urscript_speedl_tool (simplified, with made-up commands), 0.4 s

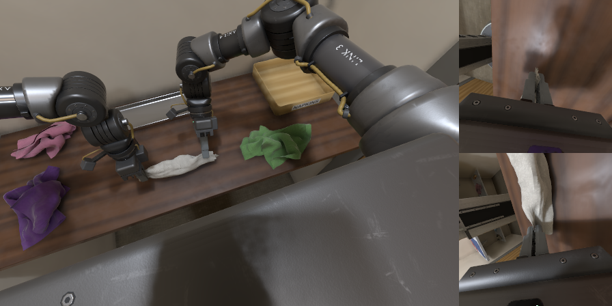R -77 568 292, 6 77 -64, -25 63 74, 3. L -262 575 219, 6 98 -18, -32 19 93, 5. Base. Camera 620, 0 89 46, 100 0 0

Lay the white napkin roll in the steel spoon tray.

right: speedl(in_tool([-0.001, 0.083, 0.010, 0.22, 0.01, 0.03]), a=5)
right: rq_move(247)
left: speedl(in_tool([0.000, 0.066, 0.041, 0.20, -0.01, 0.00]), a=5)
left: rq_move(245)
set_base([0.000, 0.000, 0.000])
